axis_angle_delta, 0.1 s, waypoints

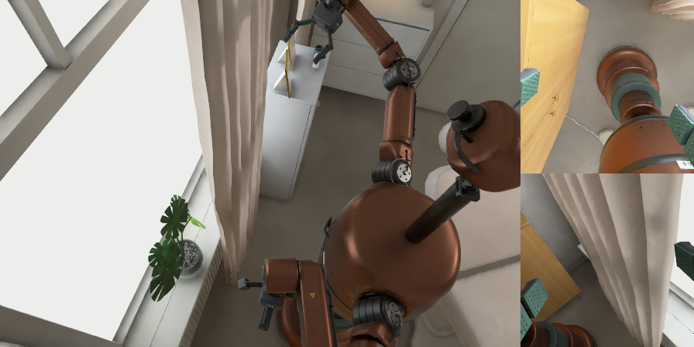R 467 -539 1578, 43 75 -50, 87 -50 0, 138. L 328 262 1343, 0 0 -100, 0 -100 0, 138. Camera 343 486 2389, 11 -51 -85, -96 -29 5

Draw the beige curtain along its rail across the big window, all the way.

done
